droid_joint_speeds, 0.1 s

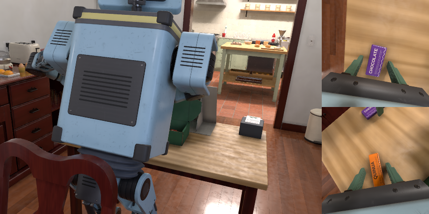R joints 84 -8 -117 97 29 -57 69, 281 190 21, 25 47 -85, 87 -49 -1, 58. L joints 70 66 -84 107 57 -60 46, 420 365 18, 17 -1 -99, -6 -100 -1, 68. Torso joints 460. Base. Camera -888 -442 619, 90 31 -32, 34 -94 5

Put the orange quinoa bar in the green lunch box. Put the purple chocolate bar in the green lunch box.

[0.00, 0.02, 0.00, 0.01, 0.00, 0.02, -0.01, 0.80, 0.00, -0.01, 0.00, -0.01, 0.00, 0.00, -0.01, 0.71, 0.000, 0.000, 0.000, 0.00]
